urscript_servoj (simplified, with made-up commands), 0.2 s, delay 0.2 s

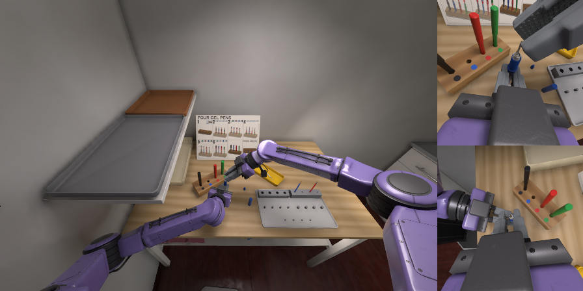R joints 96 32 68 83 -23 -56 -55, 545 -8 957, -8 70 -71, 99 10 -1, 16. L joints 34 27 112 108 -32 75 -136, 545 2 872, 84 -21 -50, -24 -97 0, 11. Torso joints 768. Base. Camera 134 5 1493, 76 5 -65, 7 -100 0
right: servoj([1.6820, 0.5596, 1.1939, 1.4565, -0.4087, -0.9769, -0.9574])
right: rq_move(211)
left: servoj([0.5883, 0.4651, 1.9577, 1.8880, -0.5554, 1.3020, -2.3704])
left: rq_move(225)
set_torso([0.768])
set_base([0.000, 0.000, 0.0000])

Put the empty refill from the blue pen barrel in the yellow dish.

right: servoj([1.6694, 0.5377, 1.1902, 1.4569, -0.4217, -0.9373, -0.9620])
left: rq_move(254)
set_base([0.000, 0.000, -0.0004])
